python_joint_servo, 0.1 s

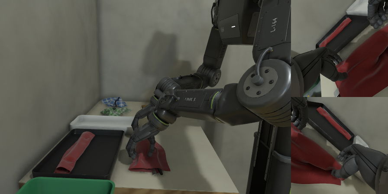R joints 4 15 -48 99 -14 -66 53, 399 -32 39, -2 3 -100, 100 3 -2, 36, tips 12 15 104, 17 64 105, 3 64 105, -11 64 102, -23 66 92. L joints 15 38 -64 105 -3 -62 72, 393 128 33, -4 -3 -100, -100 0 4, 36, tips 12 -15 104, 18 -64 105, 4 -64 105, -11 -65 102, -23 -66 92. Torso joints 934. Base. Camera 354 750 373, 5 -97 -24, -100 -6 2
right.servo_j([0.067, 0.264, -0.845, 1.735, -0.241, -1.149, 0.932])
right.gripper.move(0.036)
right.move_thumb(0.012, 0.015, 0.104)
right.move_index(0.017, 0.064, 0.105)
right.move_middle(0.003, 0.064, 0.105)
right.move_ring(-0.011, 0.064, 0.102)
right.move_little(-0.023, 0.066, 0.092)
left.servo_j([0.261, 0.671, -1.121, 1.841, -0.052, -1.074, 1.263])
left.gripper.move(0.036)
left.move_thumb(0.012, -0.015, 0.104)
left.move_index(0.018, -0.064, 0.105)
left.move_middle(0.004, -0.064, 0.105)
left.move_ring(-0.011, -0.065, 0.102)
left.move_little(-0.023, -0.066, 0.092)
torso.move(0.934)
base.move(0.000, 0.000, 0.000)

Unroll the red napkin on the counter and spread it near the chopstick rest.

right.servo_j([0.083, 0.317, -0.867, 1.819, -0.190, -1.153, 0.859])
right.gripper.move(0.037)
right.move_thumb(0.012, 0.014, 0.104)
right.move_little(-0.023, 0.067, 0.092)
left.servo_j([0.256, 0.689, -1.108, 1.895, -0.059, -1.103, 1.271])
